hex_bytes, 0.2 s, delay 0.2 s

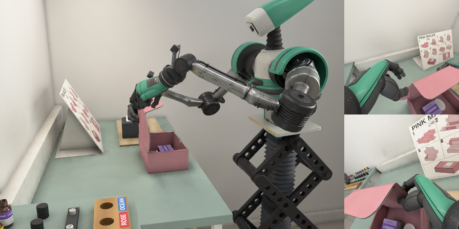R -134 359 1314, 22 41 -89, -97 16 -17, 1, tips 13 38 123, 22 53 124, 6 56 124, -11 43 56, -22 42 51. L -89 254 1105, -11 83 55, 99 5 12, 30, tips 15 -24 124, 24 -69 125, 7 -69 125, -9 -40 66, -21 -39 60. Base. Camera 1377, 0 25 97, 100 1 0

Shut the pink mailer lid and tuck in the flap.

800800800800800800FFF8008008008008008008008008008008008008008008006A176995176A8E182AB24800800800800800800800800800800800800800800800800800800
